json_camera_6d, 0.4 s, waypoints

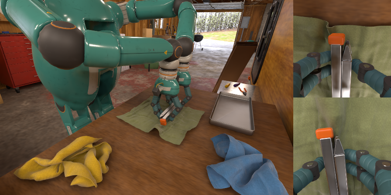R 65 65 591, -4 91 42, -85 -25 46, 24, tips 0 -31 145, 12 9 146, -12 10 146. L 131 25 680, -3 92 40, 85 23 -47, 23, tips 0 20 146, 12 -20 147, -12 -19 147. Base. Camera 1138, 3 -91 -41
{"right": {"position": [0.065, 0.065, 0.591], "rotation": [-0.524, 0.334, -0.783, -0.850, -0.252, 0.462], "gripper": 0.024, "thumb": [0.000, -0.031, 0.145], "index": [0.012, 0.009, 0.146], "middle": [-0.012, 0.010, 0.146]}, "left": {"position": [0.131, 0.025, 0.680], "rotation": [0.522, -0.327, 0.788, 0.852, 0.232, -0.469], "gripper": 0.023, "thumb": [0.000, 0.020, 0.146], "index": [0.012, -0.020, 0.147], "middle": [-0.012, -0.019, 0.147]}, "base": [0.000, 0.000, 0.000]}

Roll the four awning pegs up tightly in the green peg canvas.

{"right": {"position": [0.063, 0.063, 0.587], "rotation": [-0.524, 0.333, -0.783, -0.850, -0.252, 0.462], "gripper": 0.021, "thumb": [0.000, -0.016, 0.145], "index": [0.012, 0.023, 0.146], "middle": [-0.012, 0.022, 0.146]}, "left": {"position": [0.130, 0.025, 0.675], "rotation": [0.522, -0.326, 0.788, 0.852, 0.233, -0.468], "gripper": 0.019, "thumb": [0.000, 0.020, 0.146], "index": [0.012, -0.018, 0.146], "middle": [-0.012, -0.018, 0.147]}, "base": [0.000, 0.000, 0.000]}
